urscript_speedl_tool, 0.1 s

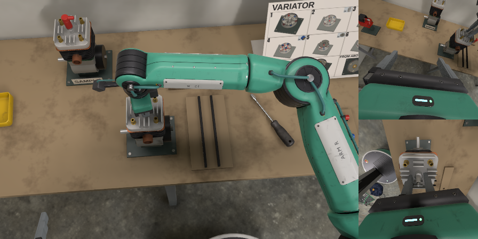R -103 861 375, 2 100 0, -23 1 97, 29. L -354 750 54, -16 64 76, 98 1 20, 110. Base. Camera 1113, -1 93 37, 100 1 0

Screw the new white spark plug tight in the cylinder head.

speedl(in_tool([0.000, 0.000, 0.000, 0.00, -0.02, -2.17]), a=5) # right
rq_move(189) # right
speedl(in_tool([0.000, 0.000, 0.000, 0.00, 0.00, 0.00]), a=5) # left
rq_move(0) # left
set_base([0.000, 0.000, 0.00])
